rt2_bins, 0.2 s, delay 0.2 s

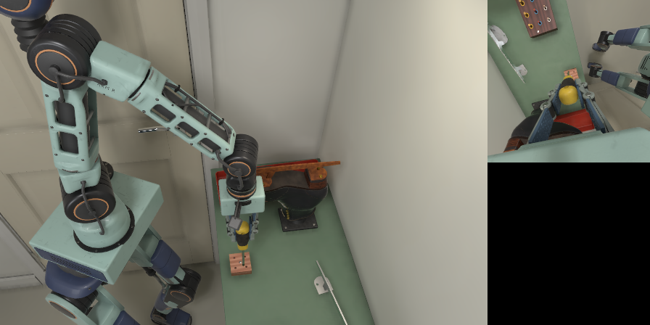R 362 99 1020, 1 -1 -100, -90 -44 -1, 32. Base. Camera 542 -382 1891, -22 61 -76, 94 34 0

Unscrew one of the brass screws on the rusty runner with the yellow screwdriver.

0 128 143 161 129 128 123 255 128 128 128
